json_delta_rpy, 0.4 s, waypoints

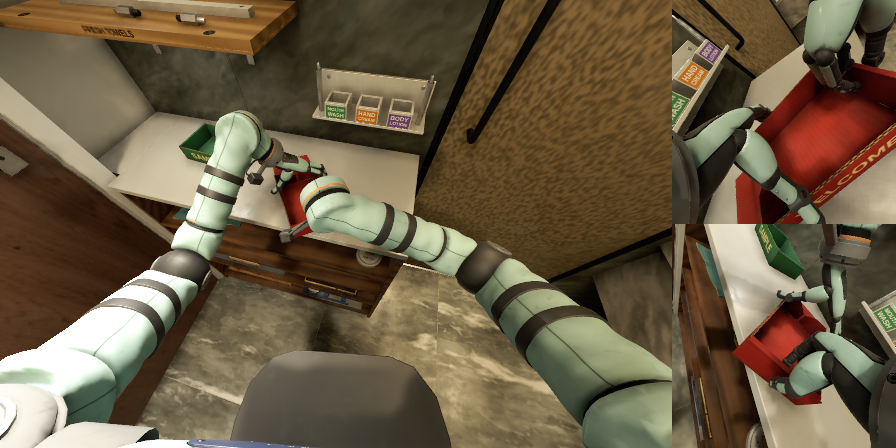R 468 77 829, -3 -1 -100, 94 35 -3, 2, tips 13 30 104, 14 48 103, 5 41 58. L 577 130 832, -2 3 -100, -41 91 4, 81, tips 13 30 90, 18 -111 89, 4 -109 93. Base. Camera 179 6 1283, 54 4 -84, 6 -100 -1

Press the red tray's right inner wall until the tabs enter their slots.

{"right": {"position": {"x": -1.5, "y": -1.5, "z": -2.4}, "rotation": {"roll": 2.5, "pitch": -7.1, "yaw": -0.2}, "thumb": {"thumb_x": 0.0, "thumb_y": 0.0, "thumb_z": -1.0}, "index": {"index_x": -0.1, "index_y": 0.6, "index_z": -0.2}, "middle": {"middle_x": 0.0, "middle_y": -0.1, "middle_z": -0.9}}, "left": {"position": {"x": 0.1, "y": 0.6, "z": -3.8}, "rotation": {"roll": -0.4, "pitch": -0.2, "yaw": 0.2}, "thumb": {"thumb_x": -1.7, "thumb_y": -4.2, "thumb_z": 3.2}, "index": {"index_x": -0.8, "index_y": 2.9, "index_z": 2.1}, "middle": {"middle_x": 0.6, "middle_y": 2.1, "middle_z": 1.0}}, "base": {"forward": -0.1, "left": -0.2, "turn_left": 0.0}}
